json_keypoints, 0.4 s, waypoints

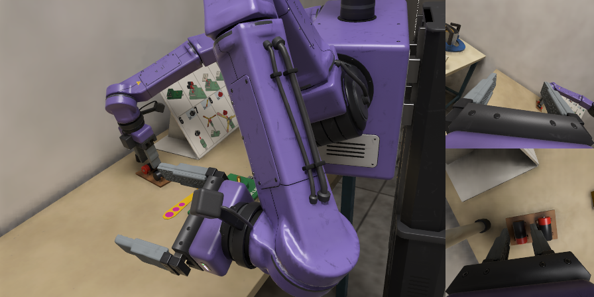R 600 -93 43, -11 -22 -97, -91 42 0, 44. L 251 484 349, 97 -22 -7, -17 -89 43, 94. Base. Camera -2 872 670, 32 -82 -48, -94 -32 -8
{"right": {"points": [613.1, -66.7, 159.5, 629.4, -106.9, 43.1, 571.5, -79.8, 43.2]}, "left": {"points": [134.1, 510.3, 357.2, 241.1, 433.3, 373.4, 260.5, 534.3, 324.1]}, "base": [0.0, 0.0, 0.000]}

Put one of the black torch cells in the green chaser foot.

{"right": {"points": [612.2, -67.2, 146.0, 629.1, -107.3, 29.7, 571.1, -80.3, 29.6]}, "left": {"points": [133.9, 510.2, 357.2, 240.9, 433.2, 373.5, 260.4, 534.1, 324.2]}}
